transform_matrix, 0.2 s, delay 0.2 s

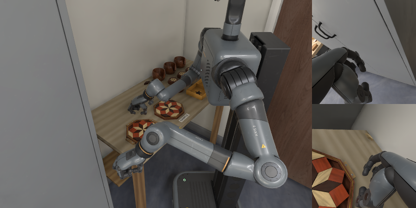R 457 -133 56, 0 -1 -100, 97 -24 1, 14, tips 17 25 107, 26 67 108, 6 44 74, -13 41 66. L 446 364 171, 0 1 -100, -98 -18 -1, 13, tips 17 -26 108, 26 -67 109, 6 -44 74, -13 -40 67. Base. Camera 331 872 868, 2 -80 -59, -100 -1 -1
right matrix: 0.244 0.970 0.002 0.457 0.970 -0.244 -0.014 -0.133 -0.013 0.005 -1.000 0.056; gripper: 0.014; thumb: 0.017 0.025 0.107; index: 0.026 0.067 0.108; middle: 0.006 0.044 0.074; ring: -0.013 0.041 0.066
left matrix: 0.179 -0.984 0.004 0.446 -0.984 -0.179 0.010 0.364 -0.009 -0.006 -1.000 0.171; gripper: 0.013; thumb: 0.017 -0.026 0.108; index: 0.026 -0.067 0.109; middle: 0.006 -0.044 0.074; ring: -0.013 -0.040 0.067
base: 0.000 0.000 0.000

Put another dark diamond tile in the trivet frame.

right matrix: 0.456 0.890 0.000 0.421 0.890 -0.456 -0.010 -0.227 -0.008 0.005 -1.000 0.055; thumb: 0.018 0.025 0.108; index: 0.026 0.068 0.109; middle: 0.006 0.043 0.074; ring: -0.013 0.040 0.066
left matrix: 0.179 -0.984 0.004 0.446 -0.984 -0.179 0.011 0.363 -0.010 -0.006 -1.000 0.172; index: 0.025 -0.067 0.109; middle: 0.006 -0.044 0.075
